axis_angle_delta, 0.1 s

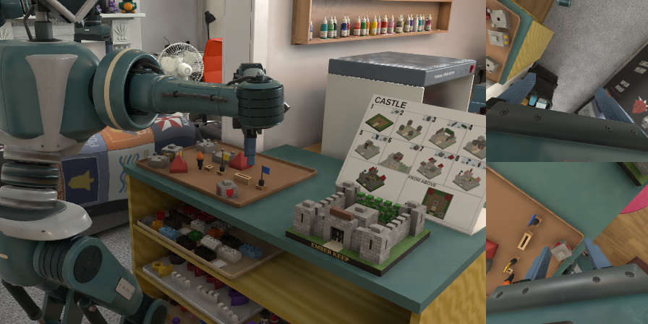R 269 -413 929, -2 -2 -100, -88 -47 2, 62. L 478 233 1102, 0 0 -100, 0 100 0, 110. Base. Camera -820 -830 1322, 88 35 -33, 38 -93 2

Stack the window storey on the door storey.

right position: 2.7 4.7 -0.4; rotation: 0.05 -0.03 1.00 8.5
left position: 0.0 0.0 0.0
base: 0.0 0.0 0.0
